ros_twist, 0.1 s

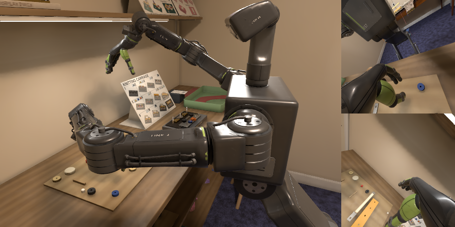R 563 -179 385, 0 0 -100, 100 0 0, 96, tips 15 -12 123, 21 106 124, 4 106 125, -13 107 122, -28 104 102. L 463 83 96, 0 0 -100, 96 28 0, 29, tips 15 -25 124, 24 -68 125, 6 -69 126, -10 -40 66, -21 -39 60. Base. Camera 72 689 574, 27 -89 -37, -96 -29 -1

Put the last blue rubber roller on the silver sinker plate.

right_twist: {linear: {x: 0.000, y: 0.000, z: 0.000}, angular: {x: 0.00, y: 0.00, z: 0.00}}
right_gripper: {position: 0.096}
right_thumb: {thumb_x: 0.000, thumb_y: 0.000, thumb_z: 0.000}
right_index: {index_x: 0.000, index_y: 0.000, index_z: 0.000}
right_middle: {middle_x: 0.000, middle_y: 0.000, middle_z: 0.000}
right_ring: {ring_x: 0.000, ring_y: 0.000, ring_z: 0.000}
right_little: {little_x: 0.000, little_y: 0.000, little_z: 0.000}
left_twist: {linear: {x: -0.021, y: 0.104, z: -0.131}, angular: {x: -0.07, y: 0.03, z: 0.26}}
left_gripper: {position: 0.033}
left_thumb: {thumb_x: 0.000, thumb_y: 0.020, thumb_z: 0.000}
left_index: {index_x: 0.000, index_y: -0.010, index_z: 0.000}
left_middle: {middle_x: 0.000, middle_y: -0.020, middle_z: 0.000}
left_ring: {ring_x: 0.000, ring_y: 0.000, ring_z: 0.000}
left_little: {little_x: 0.000, little_y: 0.000, little_z: 0.000}
cmd_vel: {linear: {x: 0.000, y: 0.000}, angular: {z: 0.00}}
